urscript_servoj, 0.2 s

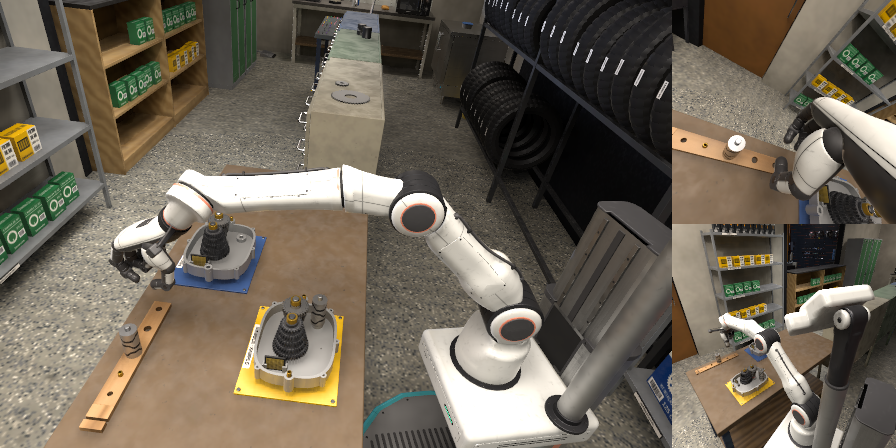R joints 11 40 60 -27 51 9, 850 -168 149, 1 0 -100, 89 -45 0, 15, tips 24 41 155, 25 93 156, 9 62 105, -14 57 94, -30 56 84. Torso joints 461. Base. Camera 606 575 839, -18 -80 -57, -98 16 10
servoj([0.1926, 0.7067, 1.0428, -0.4653, 0.8985, 0.1534])
rq_move(227)
set_thumb([0.024, 0.041, 0.155])
set_index([0.025, 0.093, 0.156])
set_middle([0.009, 0.062, 0.105])
set_ring([-0.014, 0.057, 0.094])
set_little([-0.030, 0.056, 0.084])
set_torso([0.461])
set_base([0.000, 0.000, 0.0000])

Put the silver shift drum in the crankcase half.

servoj([0.1222, 0.7578, 0.9744, -0.5150, 0.9335, 0.2108])
rq_move(226)
set_index([0.024, 0.092, 0.156])
set_middle([0.009, 0.062, 0.106])
set_ring([-0.014, 0.057, 0.093])
